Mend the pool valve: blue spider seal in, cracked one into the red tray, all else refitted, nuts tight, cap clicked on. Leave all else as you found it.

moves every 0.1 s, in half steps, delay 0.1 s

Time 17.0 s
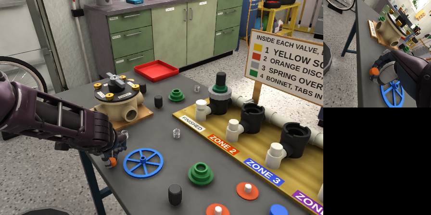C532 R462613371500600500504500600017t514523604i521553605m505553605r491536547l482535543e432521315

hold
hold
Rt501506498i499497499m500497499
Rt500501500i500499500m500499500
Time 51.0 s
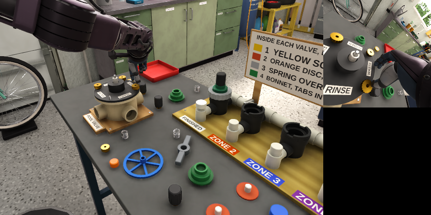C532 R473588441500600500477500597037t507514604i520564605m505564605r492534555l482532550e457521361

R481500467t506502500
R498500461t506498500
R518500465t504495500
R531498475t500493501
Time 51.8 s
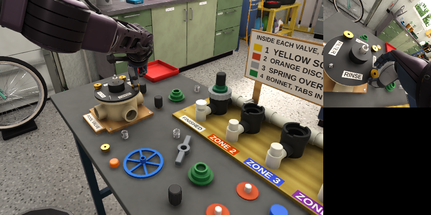C532 R474588432500600500478500597038t514514604i520564605m505564605r492534555l482532550e457519354

hold
R502500506
R512500518
R512500530
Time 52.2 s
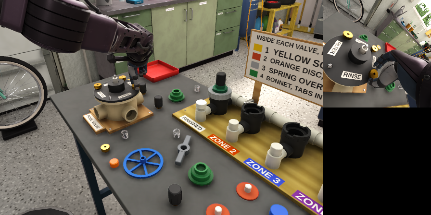C532 R475588433500600500477500597038t513513604i520564605m505564605r492534555l482532550e457519355

R503500538t500503500
R488500536t502504500
R472498527e501498513
R465498508t504503500e502492496
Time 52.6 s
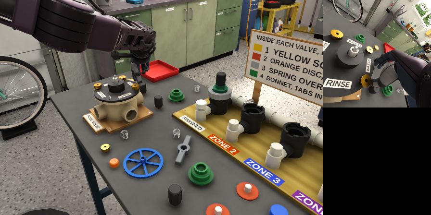C532 R475588440500600500477500597036t510515604i520564605m505564605r492534555l482532550e457521361

R465498489
R475500473
R492500465t501498501
R509500466t500497501
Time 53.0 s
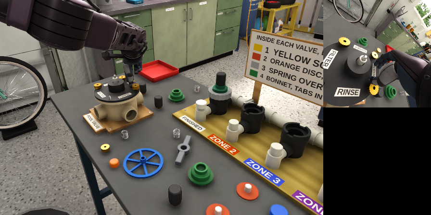C532 R470588438500600500477500597032t515519604i520564605m505564605r492534555l482532550e457520358

R524500475t498496501
R531500492t497497500
R531498511t496498500
R521498529t496501499
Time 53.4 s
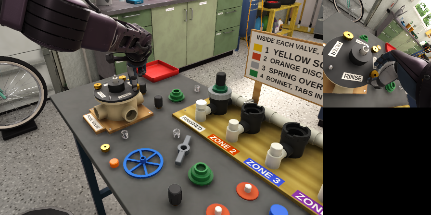C532 R475588433500600500478500597039t515512605i520564605m505564605r492534555l482532550e457519355

R506498539t497503499
R486498538
R471498526t501503500
R465498508
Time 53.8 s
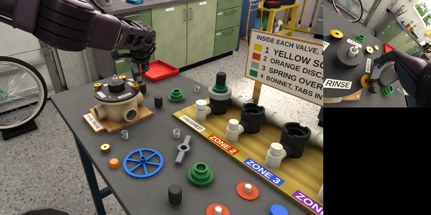C532 R475588440500600500477500597037t510515604i520564605m505564605r492534555l482532550e457521361

R466500488t503501500
R475500473
R492500465t502497500
R510500460t501496501
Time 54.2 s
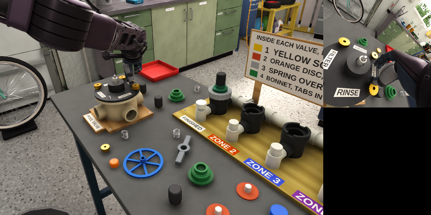C532 R470588438500600500477500597032t514519604i520564605m505564605r492534555l482532550e457520358

R529498460t498494501
R531496470t497503500i500496500m500496500
R518498484t498500500
R506498494i500496500m500496500
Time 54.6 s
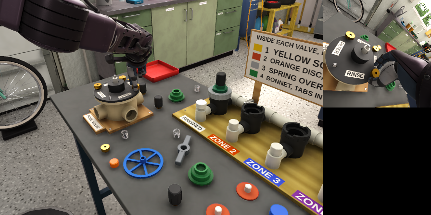C532 R475588431500600500478500597033t513516605i520562605m505562605r492534555l482532550e457519353

Ri500496500m500496500
Ri500496500m501496500
Ri500496500m501496500
Ri500496500m500496500
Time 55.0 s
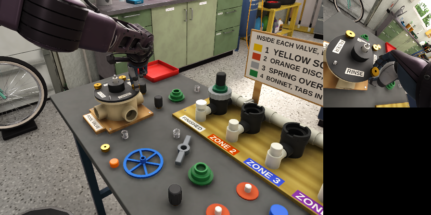C532 R475588430500600500477500597029t513515605i520557605m505557605r492534555l482532550e457518353

Ri500496500m500496500
Ri500501500m500496500
Rm500498500
R497500499500480500500t500506499i500498499l500500499
R497500499500448500500t500511498i500495499m500497498r500500498l501500498
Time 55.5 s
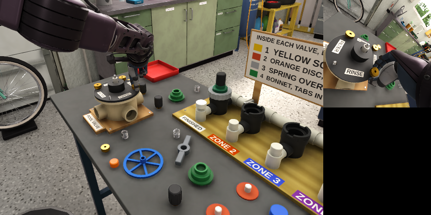C532 R475588430500600500477500597027t513515605i520556605m506554605r492534555l482532550e457518353

R497496499500442500500t501513498i499493499m500495498
R497492499500460500500i499494499r500500497l501501498
R497490499500482500500t500508498i499493498m499494498l501500498
Rt500508498r500500498e503492505
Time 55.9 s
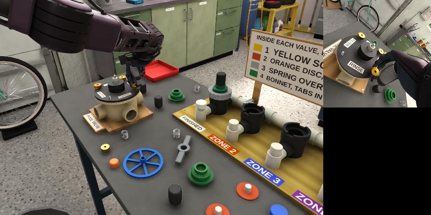C532 R475587430499600500448500585018t513523604i520554605m506553605r492534554l483533548e457521359

Rt500509498i499493498m500494498r500500498l500500498
Rr500500498l500500498
Rr500500498
R499496498i499494499r500500498l500500498
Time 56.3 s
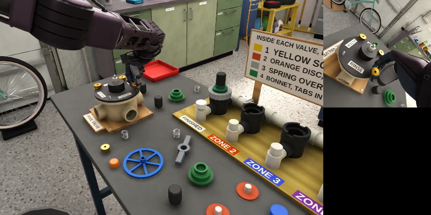C532 R475587430499600500446499584017t513523604i520553605m505552605r492533551l482533546e457520360

R499488498
R499480498499506498500
R499478498500520500500r500501498l500501499
R496480498500532500500
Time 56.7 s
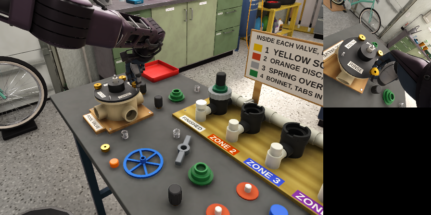C532 R475585430500600500447500585017t513523604i520553605m506552605r492533549l482533544e458519359

R496484493500538500500
R496486491500538500500
R497488488500540500500
R496490486500538500500r499501499l500501499
